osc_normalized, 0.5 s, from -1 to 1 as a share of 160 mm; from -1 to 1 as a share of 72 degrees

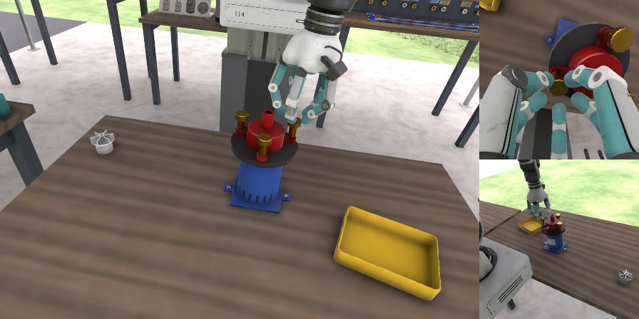R 522 137 210, 3 -7 -100, -59 -81 4, 31, tips 0 -24 146, 23 -8 147, 14 19 146, -14 19 146, -22 -8 146. Base. Camera 1047 107 475, -79 -11 -60, -19 98 7

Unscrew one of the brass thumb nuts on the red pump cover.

[0.004, 0.001, -0.090, 0.005, -0.020, -0.230, 0.60, 0.000, 0.000, 0.000, 0.000, 0.000, 0.000, 0.000, 0.000, 0.000, 0.000, 0.000, 0.000, 0.000, 0.000, 0.000, 0.000, 0.000, 0.000]
